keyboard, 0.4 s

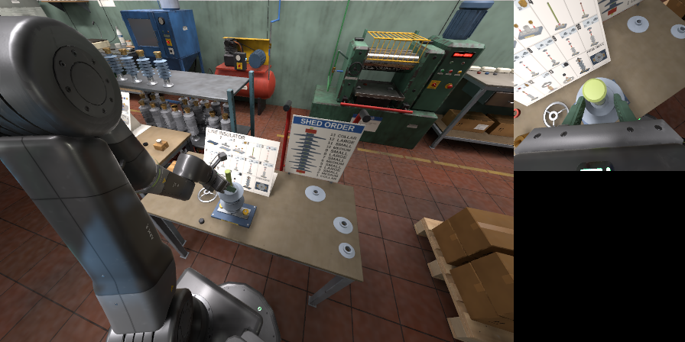R -119 547 461, 39 84 38, 71 0 -71, 52. Base. Head -62 45. Camera 763, 0 71 71, 100 0 0

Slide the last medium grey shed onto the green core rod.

> a4 r18 s55 i1 e3
